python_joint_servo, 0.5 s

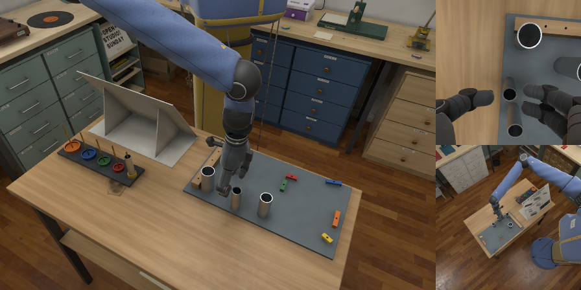R joints 92 38 -114 96 -67 -1 10, 778 -250 136, 0 1 -100, -73 69 1, 42, tips 0 -33 159, 15 31 160, -15 32 160. Torso joints 923. Base. Camera 1317 -473 853, -68 22 -70, 28 96 3
arm.servo_j([1.601, 0.671, -1.994, 1.673, -1.164, -0.018, 0.182])
arm.gripper.move(0.042)
arm.move_thumb(0.000, -0.033, 0.159)
arm.move_index(0.015, 0.031, 0.160)
arm.move_middle(-0.015, 0.032, 0.160)
torso.move(0.923)
base.move(0.000, 0.000, 0.000)

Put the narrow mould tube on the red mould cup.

arm.servo_j([1.588, 0.652, -1.990, 1.651, -1.154, -0.024, 0.182])
arm.gripper.move(0.043)
arm.move_thumb(0.000, -0.034, 0.159)
arm.move_index(0.015, 0.032, 0.160)
arm.move_middle(-0.015, 0.033, 0.160)
